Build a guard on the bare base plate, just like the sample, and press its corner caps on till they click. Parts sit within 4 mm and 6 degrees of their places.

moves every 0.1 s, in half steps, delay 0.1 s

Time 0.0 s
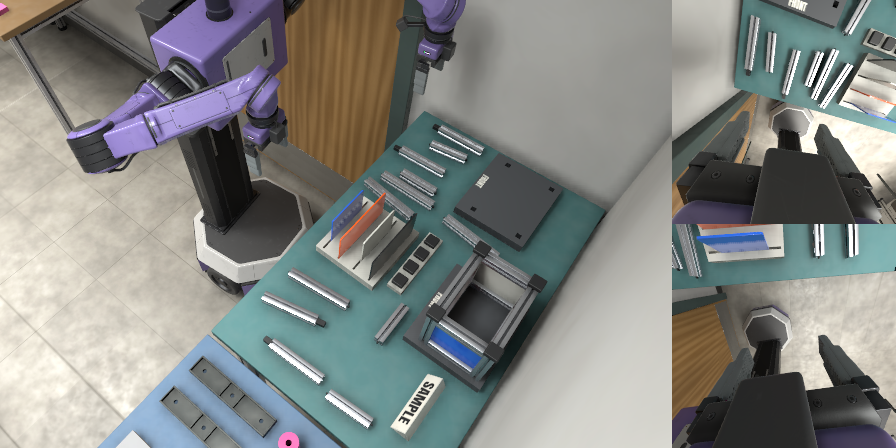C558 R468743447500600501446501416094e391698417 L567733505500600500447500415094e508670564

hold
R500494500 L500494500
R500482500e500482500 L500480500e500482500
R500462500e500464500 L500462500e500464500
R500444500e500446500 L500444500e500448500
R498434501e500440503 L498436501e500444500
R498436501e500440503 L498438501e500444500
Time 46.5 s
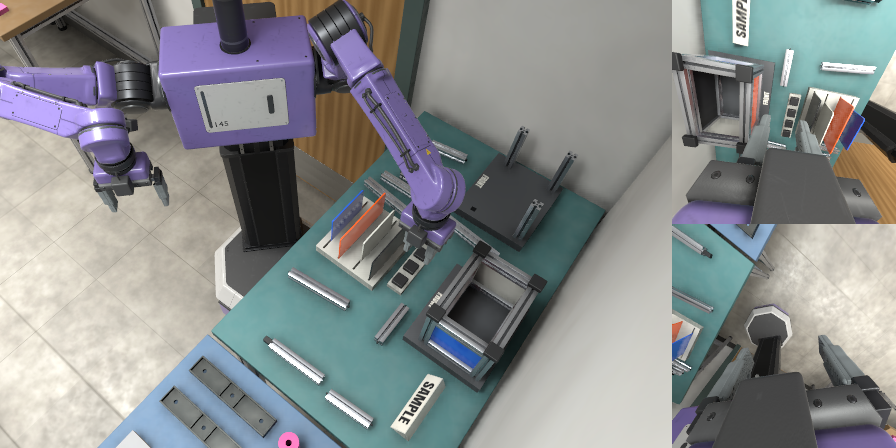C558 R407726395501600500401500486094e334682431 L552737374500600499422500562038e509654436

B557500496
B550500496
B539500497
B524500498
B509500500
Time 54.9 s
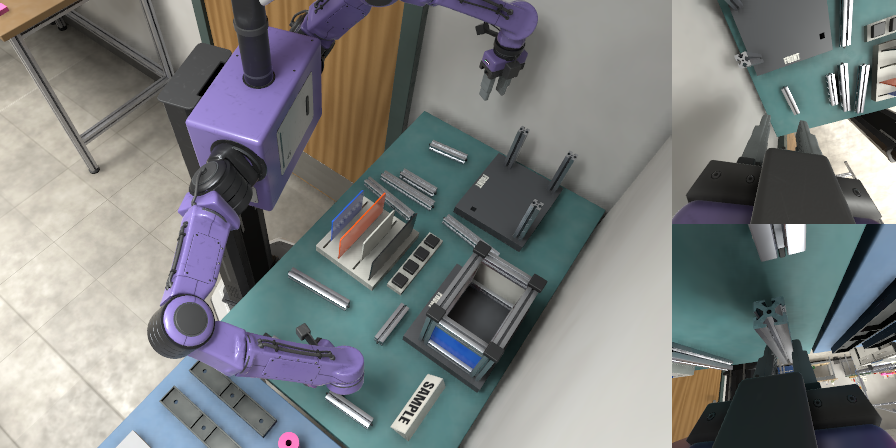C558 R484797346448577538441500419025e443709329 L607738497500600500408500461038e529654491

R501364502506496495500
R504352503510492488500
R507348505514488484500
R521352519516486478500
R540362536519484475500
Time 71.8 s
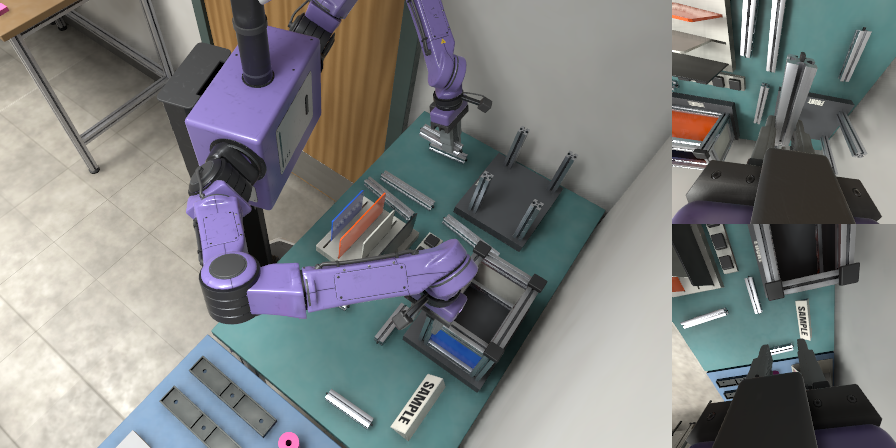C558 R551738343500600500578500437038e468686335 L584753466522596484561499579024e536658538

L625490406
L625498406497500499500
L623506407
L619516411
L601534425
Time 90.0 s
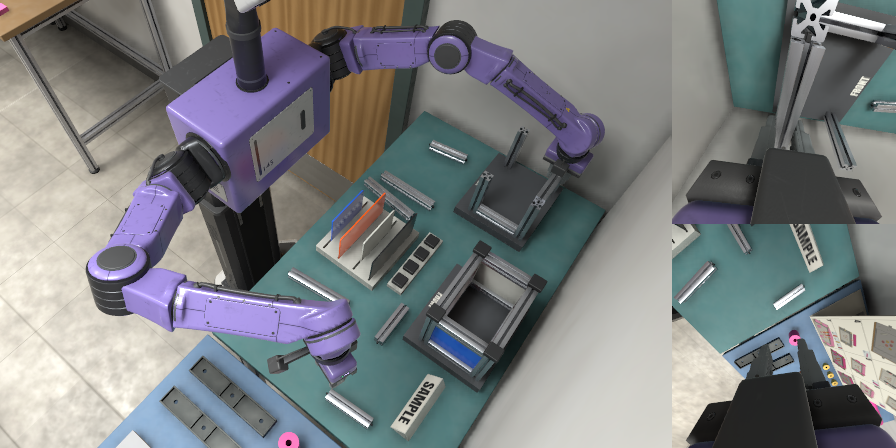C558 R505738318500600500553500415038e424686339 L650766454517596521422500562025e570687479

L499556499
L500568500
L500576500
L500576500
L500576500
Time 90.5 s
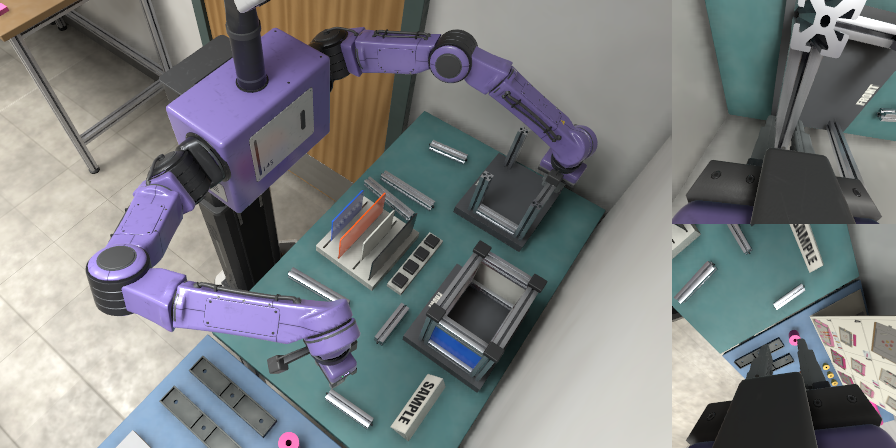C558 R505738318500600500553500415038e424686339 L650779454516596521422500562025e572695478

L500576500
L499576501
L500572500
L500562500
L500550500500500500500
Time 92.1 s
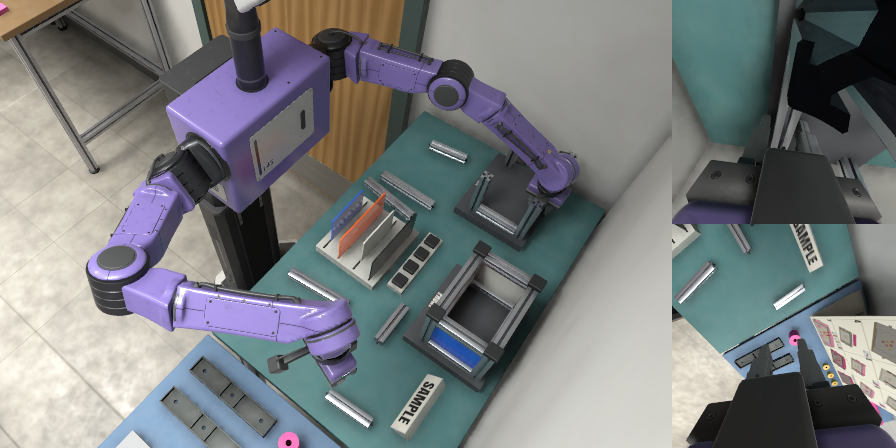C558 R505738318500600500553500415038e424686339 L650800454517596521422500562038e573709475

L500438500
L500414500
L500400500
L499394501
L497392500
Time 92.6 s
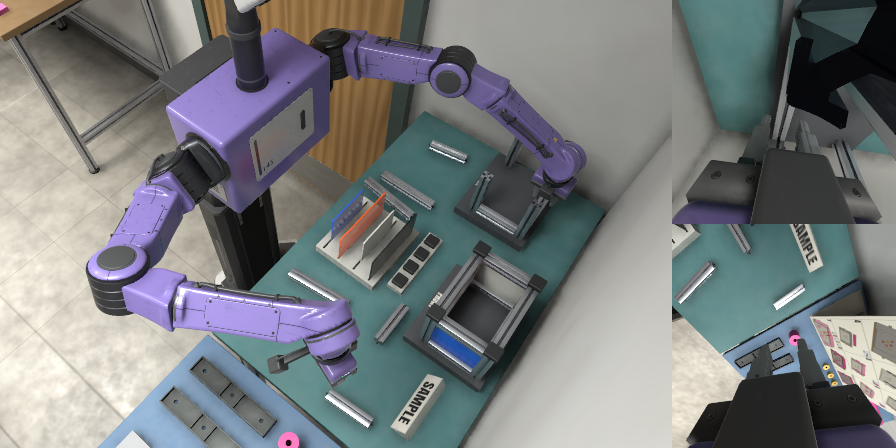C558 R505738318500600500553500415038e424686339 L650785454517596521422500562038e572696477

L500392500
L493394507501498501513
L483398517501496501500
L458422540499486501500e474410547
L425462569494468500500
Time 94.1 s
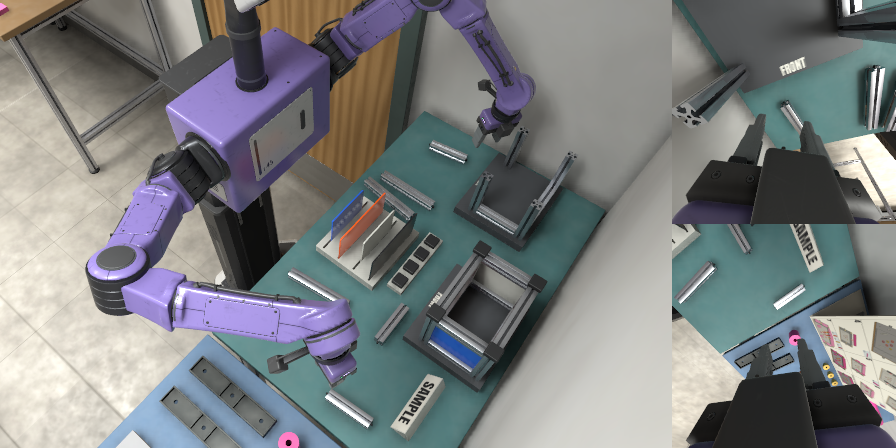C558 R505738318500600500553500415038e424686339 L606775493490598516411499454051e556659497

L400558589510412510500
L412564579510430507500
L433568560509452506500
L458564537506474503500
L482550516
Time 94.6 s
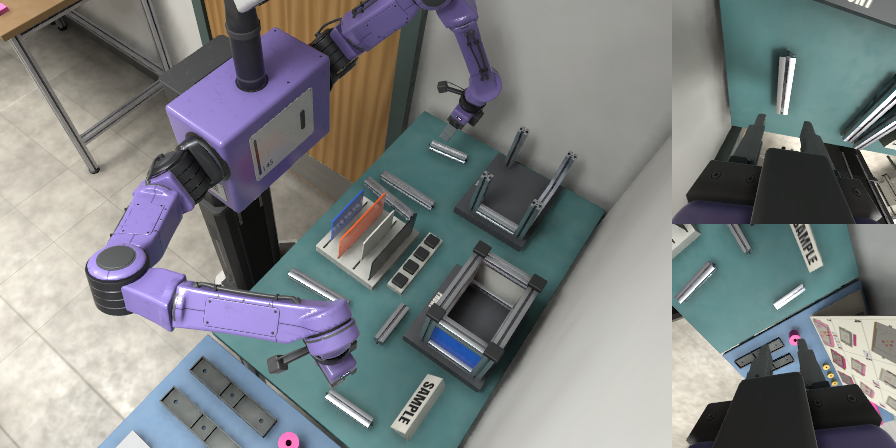C558 R505738318500600500553500415038e424686339 L588787510477596513447499415051e559662498

hold
hold
L500502500
hold
hold
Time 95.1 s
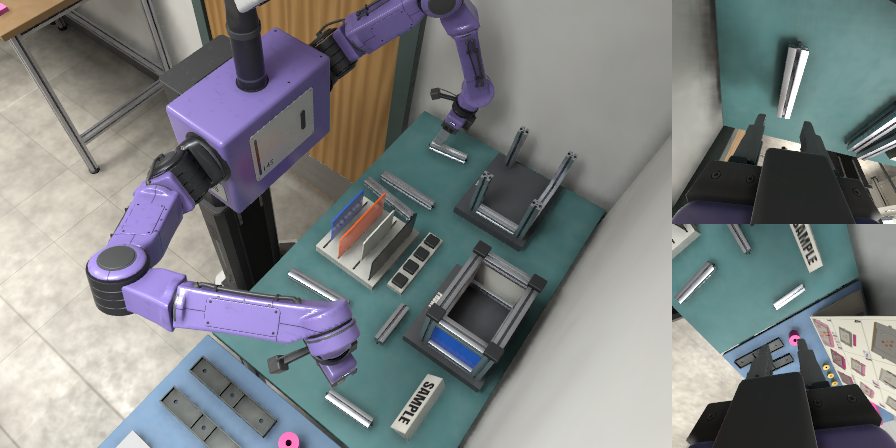C558 R505738318500600500553500415038e424686339 L587792511477596514450500414051e561665498

L499518501
L497536500
L497554500501498501500
L500560500
L500558500
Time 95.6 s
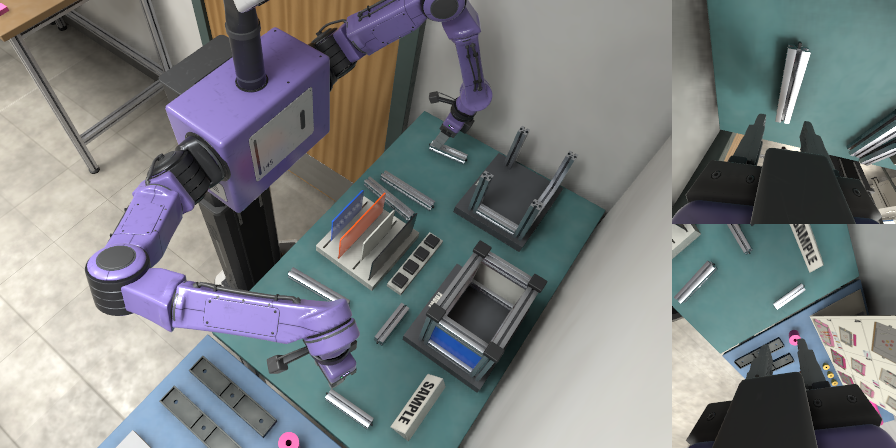C558 R505738318501600500553500415038e424686339 L586797511476596514450500414051e564668498

L500548500
L500530500
hold
hold
L500502500
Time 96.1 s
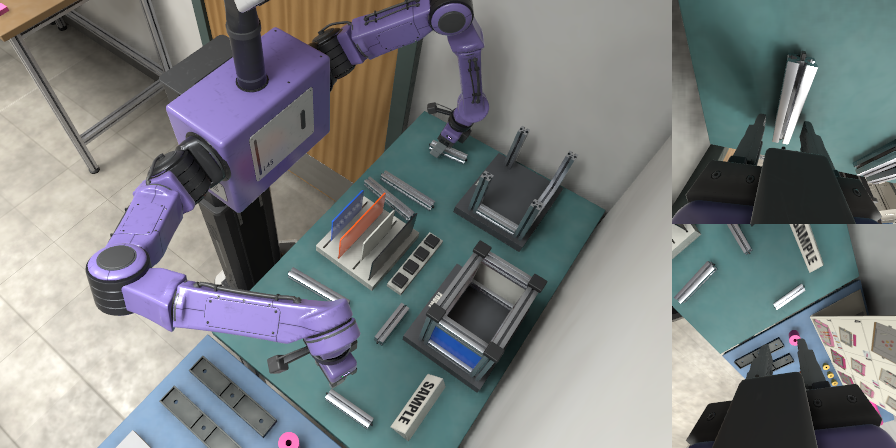C558 R505738318500600500553500415038e424686339 L586806511476596514450500413051e569675497

L500500500500500500460
L500500500500500500460
L500500500500500500464
hold
hold
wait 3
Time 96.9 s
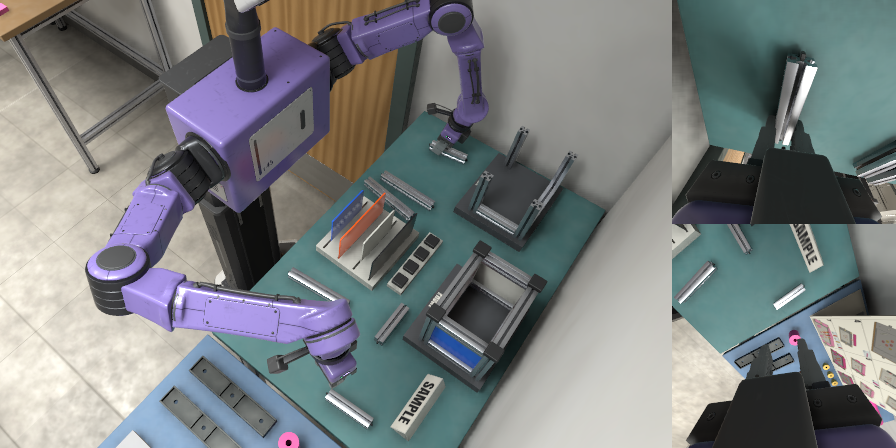C558 R505738318500600500553500415038e424686339 L586806511476596514450500413024e569675497

L499478501
L499454501
L500426500500498500500
L499404499500492497500
L501380499503476494500
L501364499505458489500
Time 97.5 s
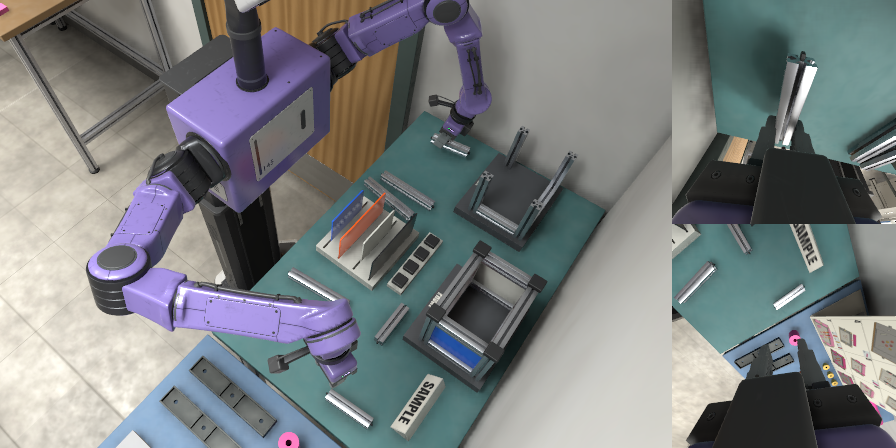C558 R505738318500600500553500415038e424686339 L586794511477596513452501412024e560664498

L501362499507436484500
L503368497508422480500
L508380494507412479500
L518392490505408480500
L534404483503406480500
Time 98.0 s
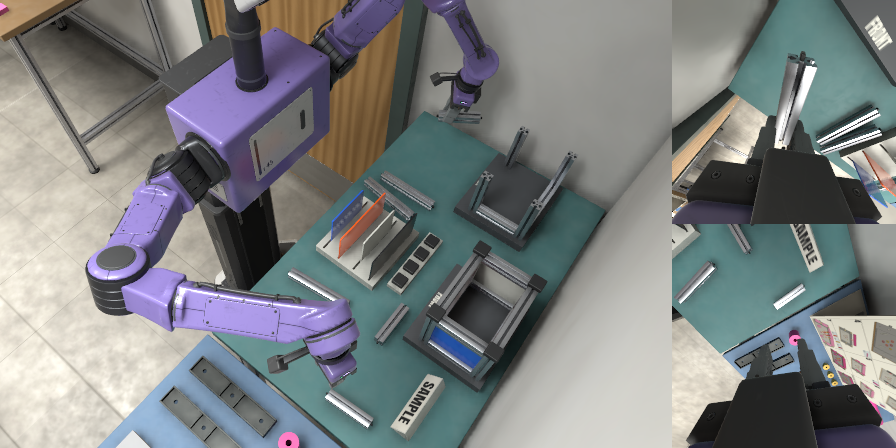C558 R505738318500600500553500415038e424686339 L587767510484598509500509400024e541648493

L549414475501406482500
L565428468498406482500
L577444461497408483500
L586464455496408485500
L591478452494408486500
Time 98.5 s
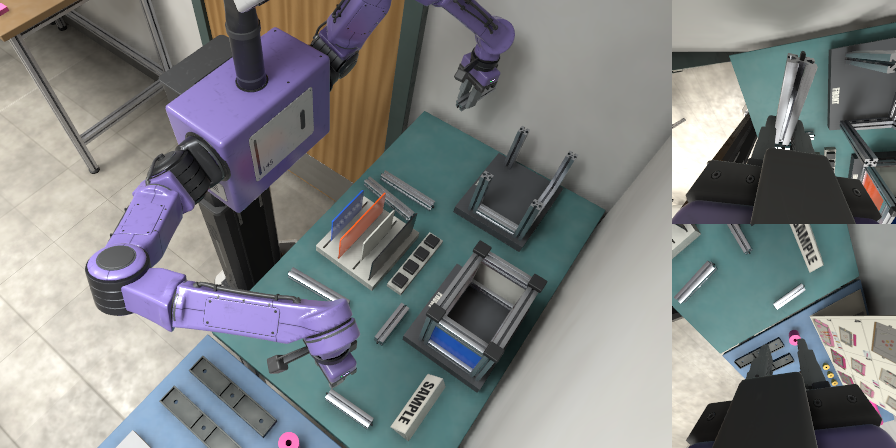C558 R505738318500600500553500415038e424686339 L597752505493600502558506419024e536647486

L594488452491406486500
L597494452490406487500
L597498452487406487500
L595500450486406489500
L595500450484406490500
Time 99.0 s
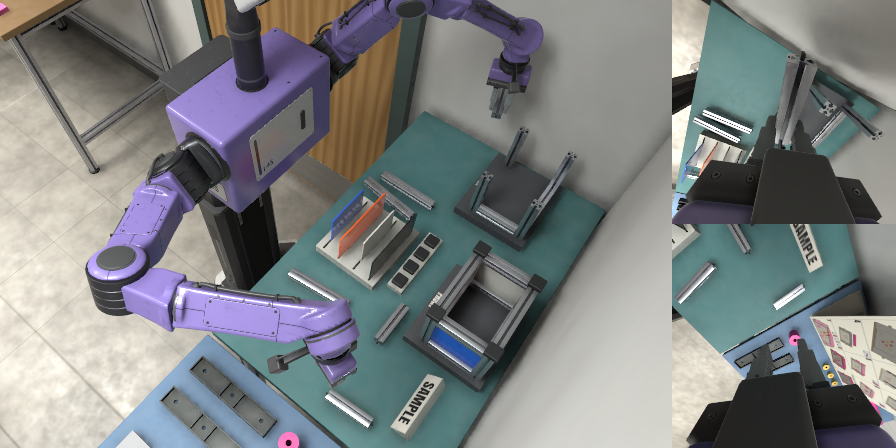C558 R505738318501600500553500415038e424686339 L619749494504600494598495480024e545655479

L595500450482408493500
L597500452480408495500e545548482
L597502452477408495500
L601506450477408495500
L602514449476412496500
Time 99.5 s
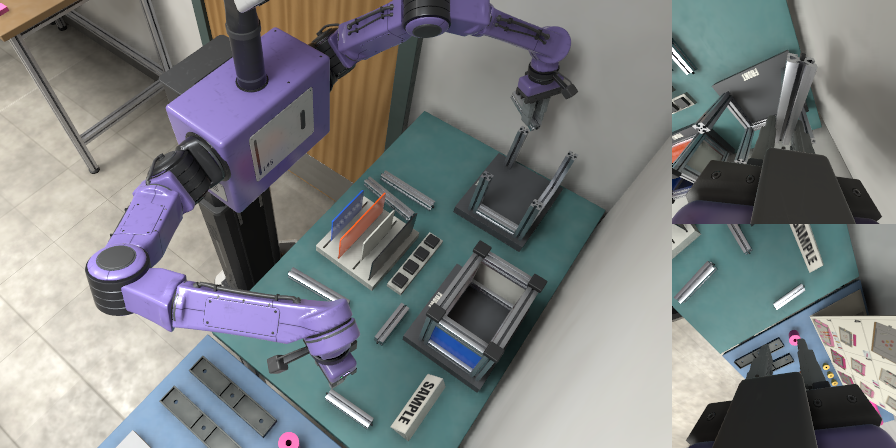C558 R505738318501600500553500415038e424686339 L636749485513598488592493539024e553663476

L594530452480430497500
L580548461484450499500
L552556475490472499500
L527554490496486499500
L508536497
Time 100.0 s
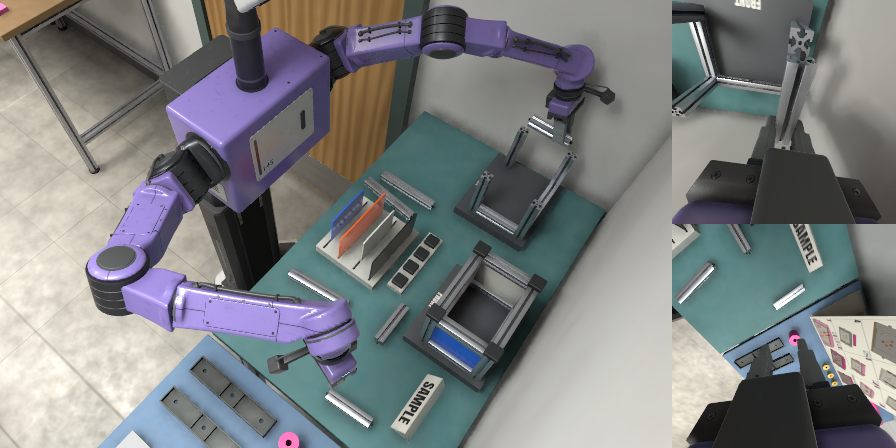C558 R505738318500600500553500415038e424686339 L655757475521596483563500578024e565678476

hold
L499504501
hold
hold
hold
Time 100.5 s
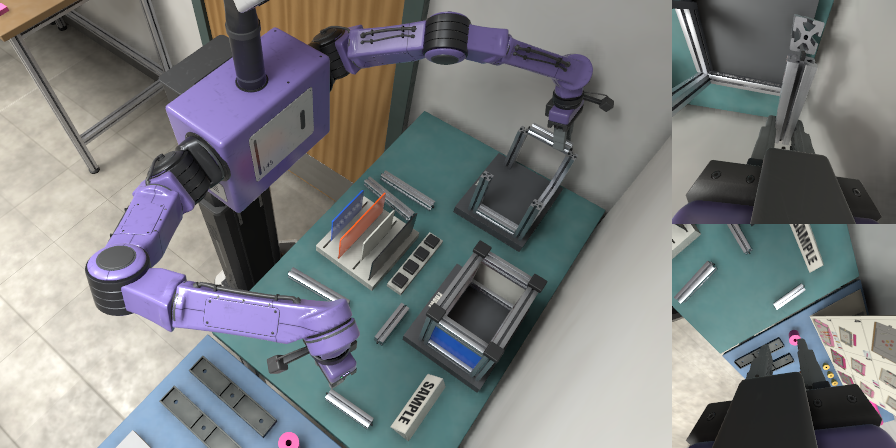C558 R505738318500600500553500415038e424686339 L656760475522596483562500578024e565679476

hold
L499500501
L499502501
L499504501
L499506501
L499508501
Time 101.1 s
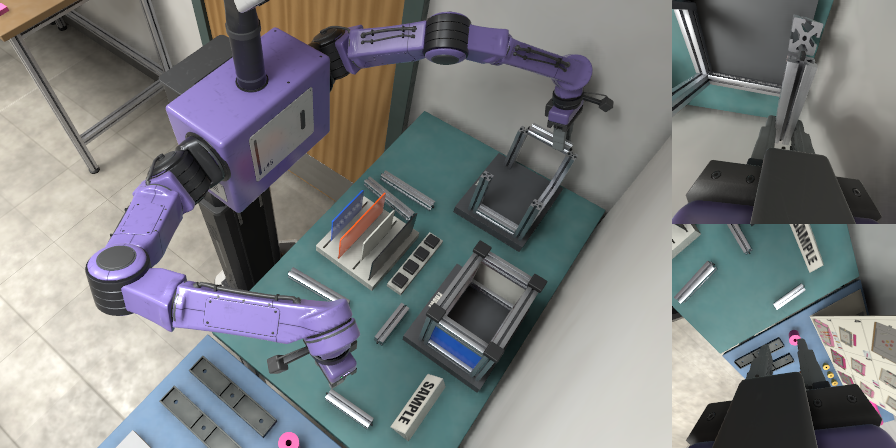C558 R505738318500600500553500415038e424686339 L656761476522596483562500578024e565679476

L499510501
L500512500
L500512500
L500512500
L499512501
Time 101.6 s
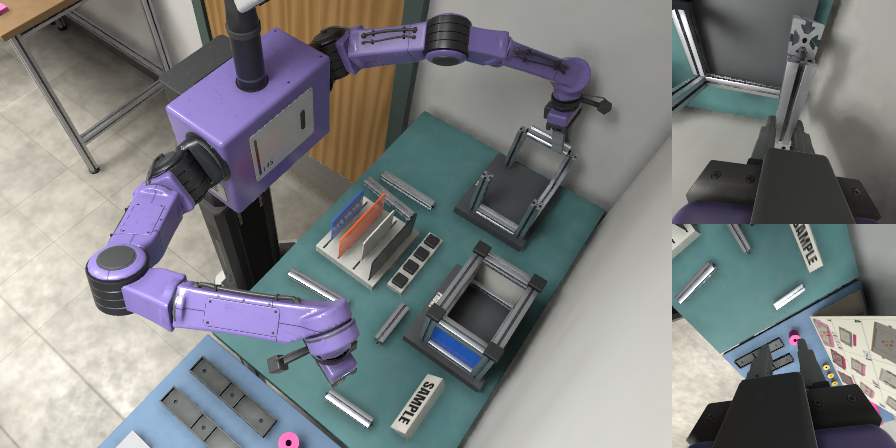C558 R505738318500600500553500415038e424686339 L656763476522596483562500578024e566680476

L499512501
L499510501
hold
hold
hold
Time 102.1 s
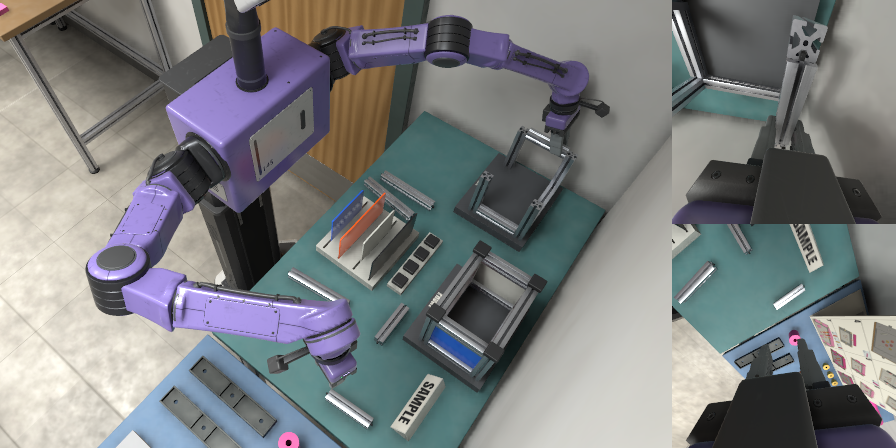C558 R505738318500600500553500415038e424686339 L656766476522596483562500578024e566681476

L500516500
L500536500e508522494
L500558500e513534493
L500570500
L500574500
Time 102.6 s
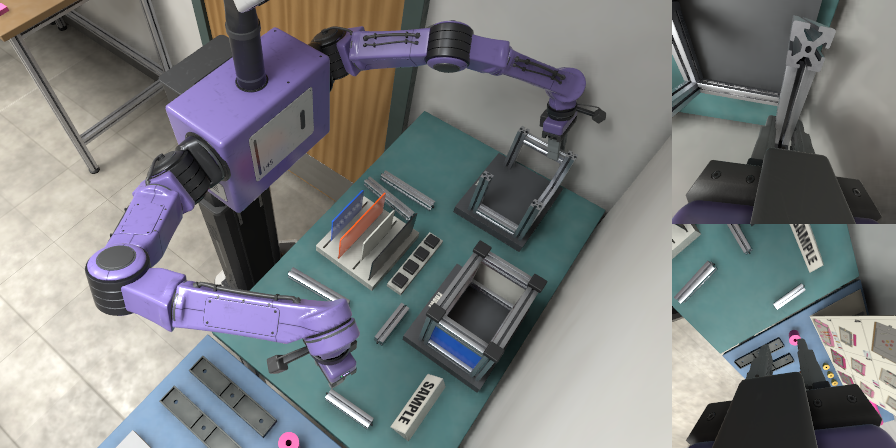C558 R505738318500600500553500415038e424686339 L656773476522596483562500578024e568686476

L499576501
L499576501
L499576501
L499576501
L500574500
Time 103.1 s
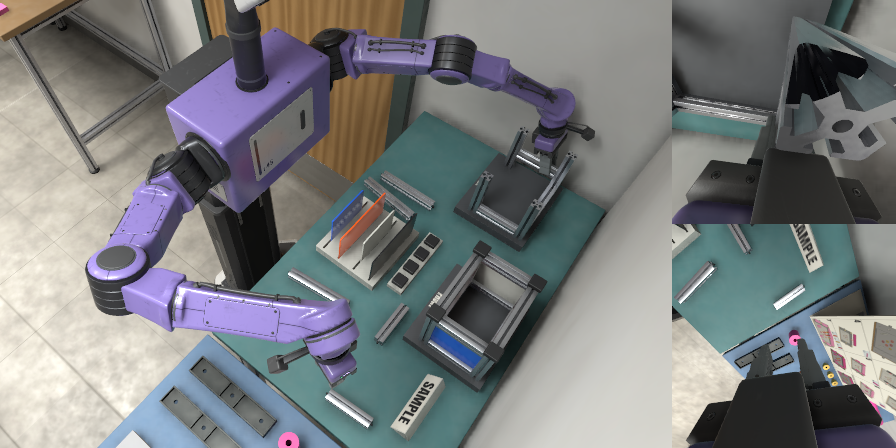C558 R505738318501600500553500415038e424686339 L656790476521596483562500578024e572695476

L500564500
L499550501
L499528501
L499512501500500500500
hold
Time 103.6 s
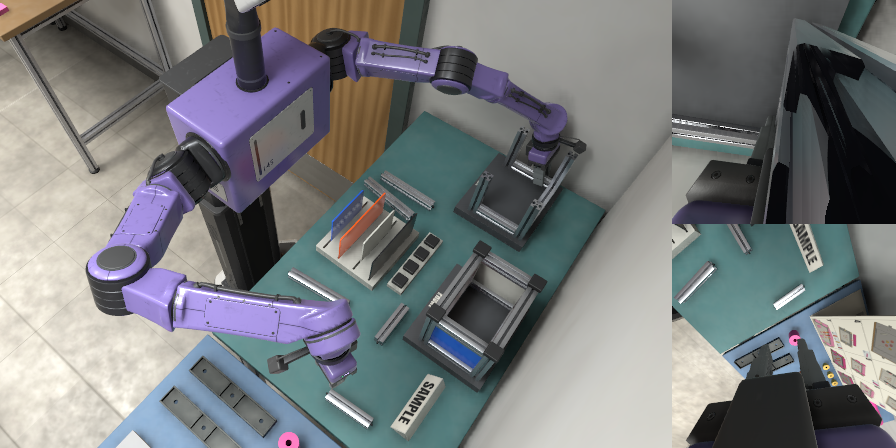C558 R505738318501600500553500415038e424686339 L656799476522596483562500579024e573701477

hold
hold
L500502500500500500514
hold
hold
hold
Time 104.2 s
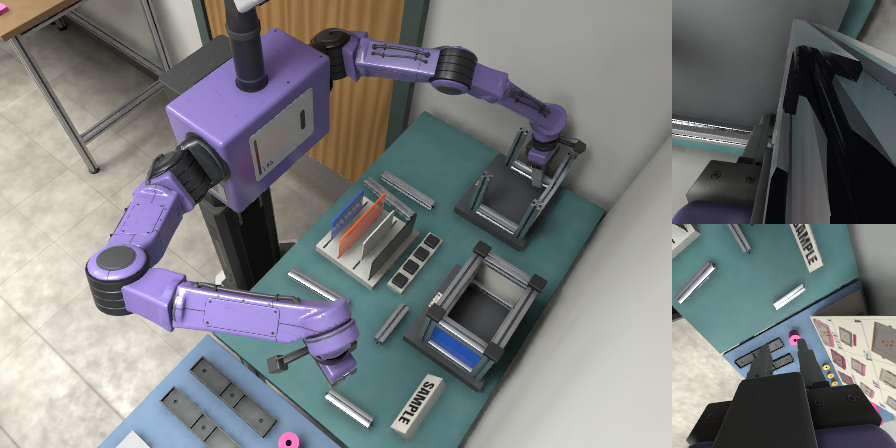C558 R505738318500600500553500415038e424686339 L656799476522596483562500579038e573701477

L499488499
L499466499e494482489
L500438500e489462489
L500414500
L500400500
L499396501
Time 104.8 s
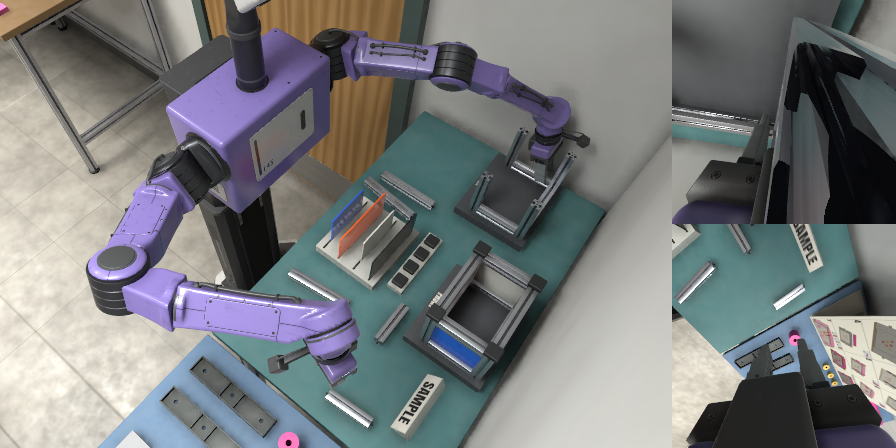C558 R505738318500600500553500415038e424686339 L656789476522596483562500578038e571693476

L500394500
L499394501
L492394500501502501513
L479396499501504501500e463436492
L446418498506518500500e450430480
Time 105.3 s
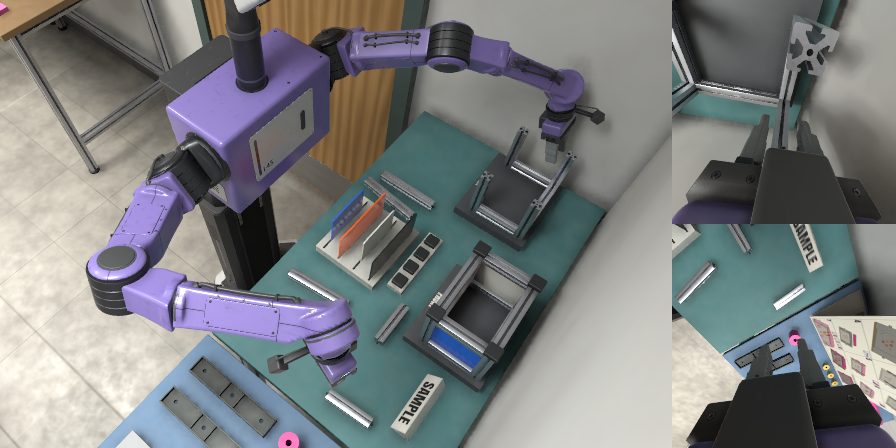C558 R505738318500600500553500415038e424686339 L655767476522596483562500578051e566680476

L405456497511540500500
L378494496520562500500
L375518496524578501500
L388526497525588502500
L401530499524594504500
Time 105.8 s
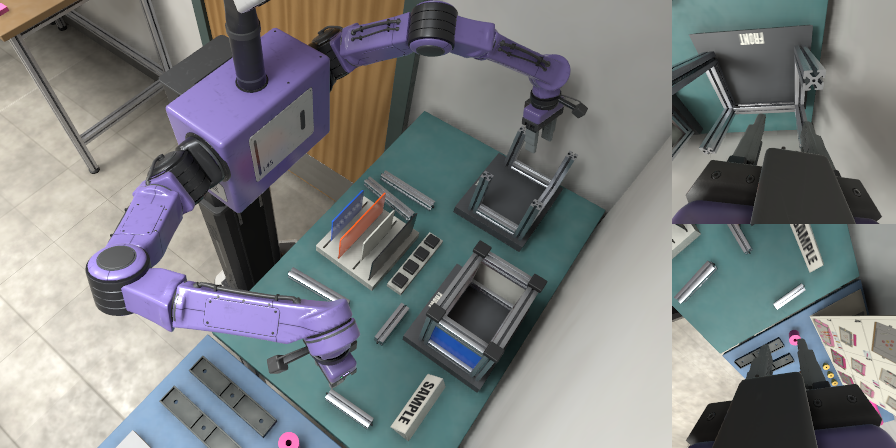C558 R505738318500600500553500415038e424686339 L635761475517598487585492552051e552667470

L408530500523596505500e463476484
L409530499521596507500
L409528499520596508500
L409526496517596508500
L409526499516596510500
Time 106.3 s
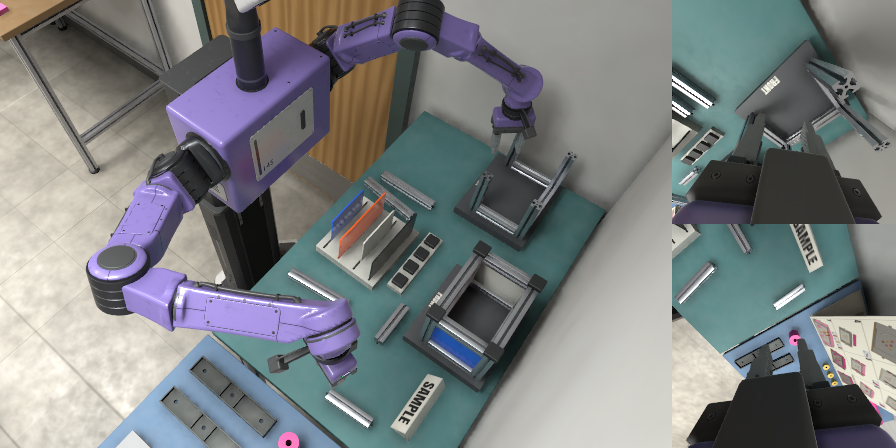C558 R505738318500600500553500415038e424686339 L616767475507600494598492485051e545662467

L411526500514594511500
L411526500513594513500
L412526498510594515500e476484499
L411524497507594515500
L411524497506594517500
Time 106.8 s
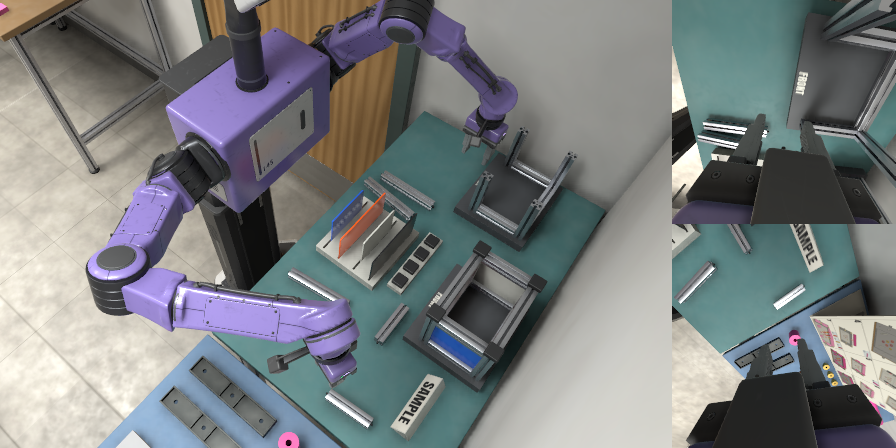C558 R505738318500600500553500415038e424686339 L600772474499600501571502430051e540658468

L411524500505594518500
L411526500503594520500
L414526500502594521500
L412526498500594523500
L412526498499592524500
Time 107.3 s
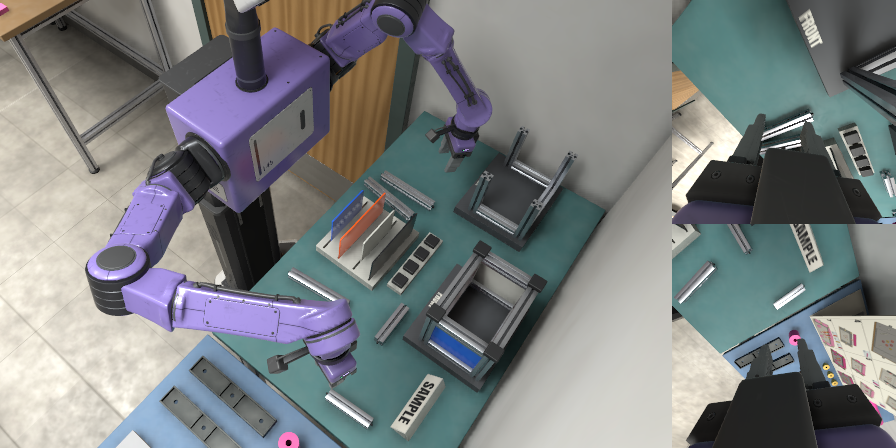C558 R505738318500600500553500415038e424686339 L580777474489599509503510401051e537655470

L411528497495592526500
L409538499495584526500
L409552499495572523500
L425560500495552517500
L453560499496530510500
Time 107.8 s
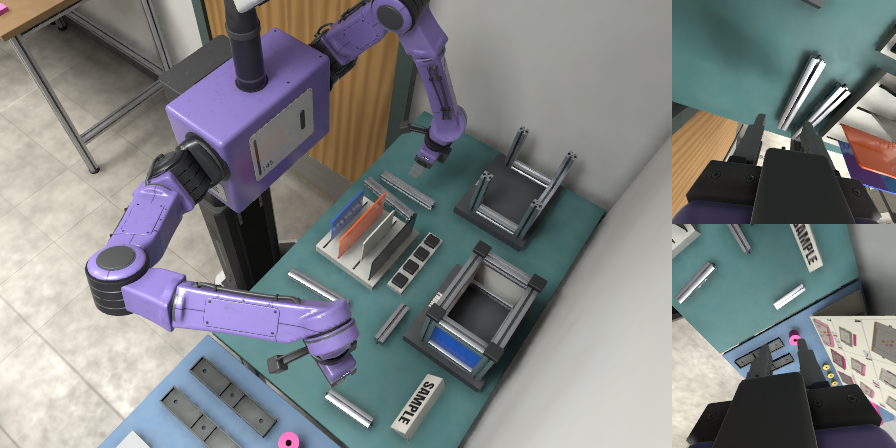C558 R505738318500600500553500415038e424686339 L563784473480597516448504415051e539655471

L479546499
L493528499
hold
L500502500500500500500
hold
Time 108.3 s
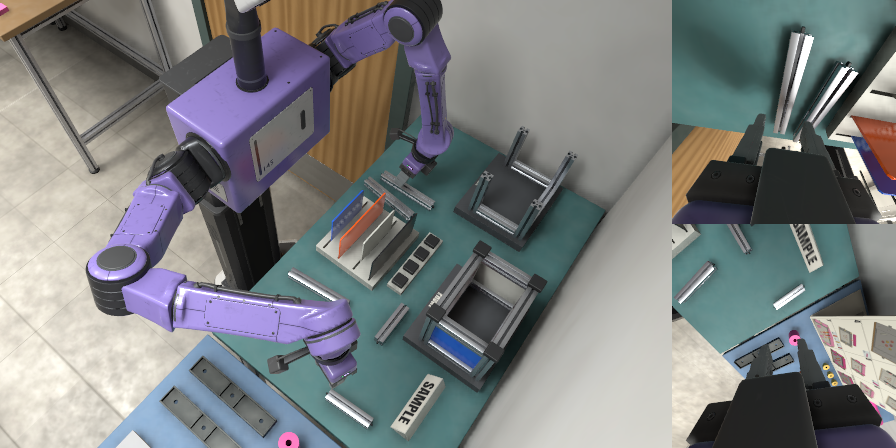C558 R505738318500600500553500415038e424686339 L557793473478596517437500422051e544660469

hold
L501518501
L501536501
L500554503
L500560500
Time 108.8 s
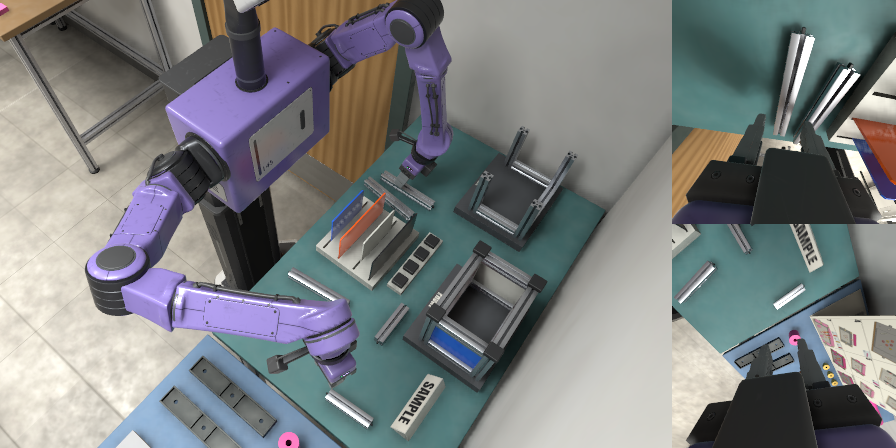C558 R505738318501600500553500415038e424686339 L557796473478596517437500422051e548664468

L500556500
L500548500
L500530500
hold
hold
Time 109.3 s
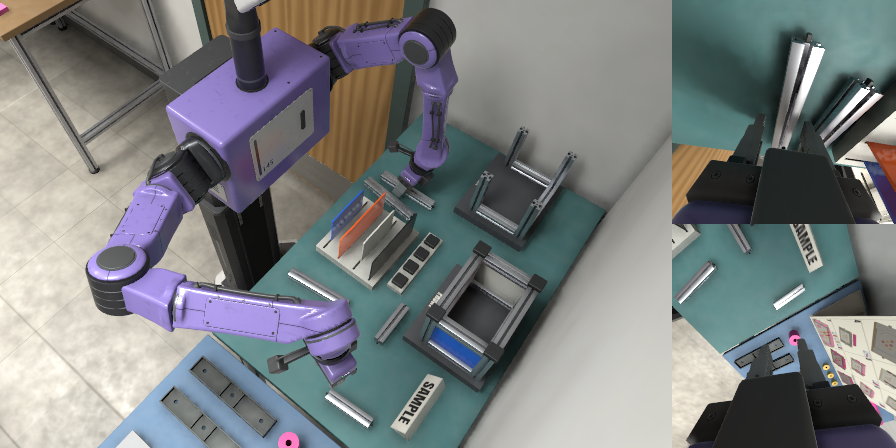C558 R505738318500600500553500415038e424686339 L557806473478596518437500422051e553671465

hold
L500500500499500499460
L500500500500500500460
L500500500500500500466
hold
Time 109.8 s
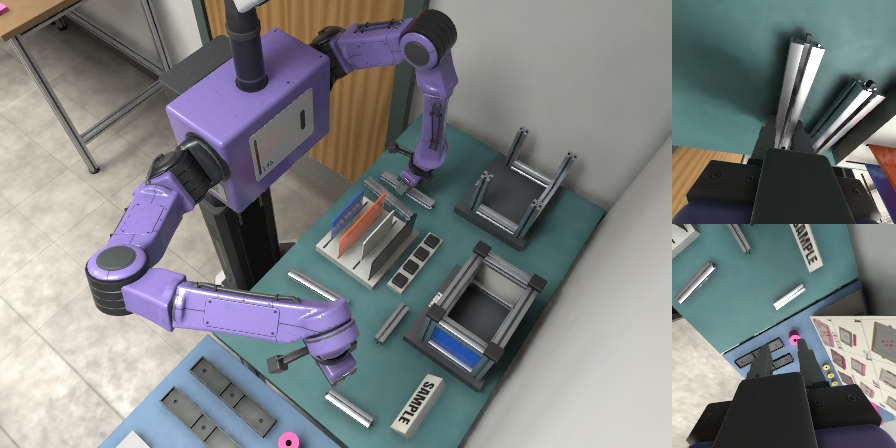C558 R505738318500600500553500415038e424686339 L557806473478596517437500422024e553671465

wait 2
L500480500e483484497
L500458500e469464503
L506432500e455444515
L517416500500494497500
L545406499500476494500
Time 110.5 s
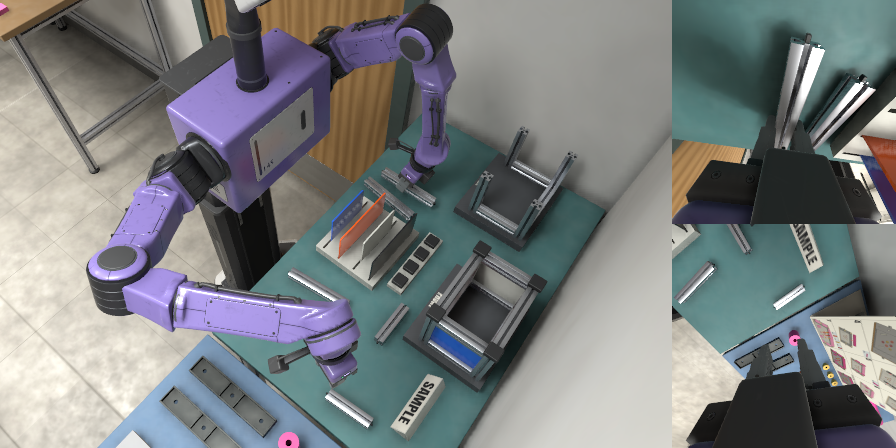C558 R505738318500600500553500415038e424686339 L557799473479596517437500422025e547664467

L573402496498456493500
L593408493497436492500
L602416493497422492500
L603426491497414492500
L603428491497412494500
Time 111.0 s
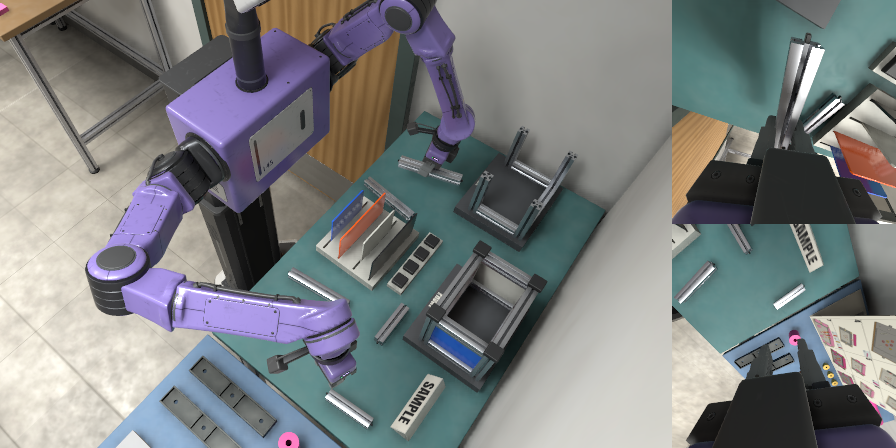C558 R505738318500600500553500415038e424686339 L573780472479597508471501404025e542655475

L602430490496410496500
L603430491496410499500
L603430491496410501500
L605430493496410504500
L605432493496412507500
